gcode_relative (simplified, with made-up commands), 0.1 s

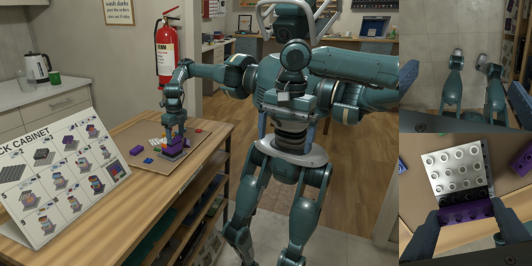R 263 -378 97, 0 0 -100, -100 -4 0, 62. L 392 141 302, 0 0 -100, 0 -100 0, 110. Base. Camera 989 372 613, -69 -58 -43, -64 77 -1

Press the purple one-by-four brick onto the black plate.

T1 G91 G1 X0.0 Y0.1 Z3.0 A0.0 B0.0 C0.0 S52.4
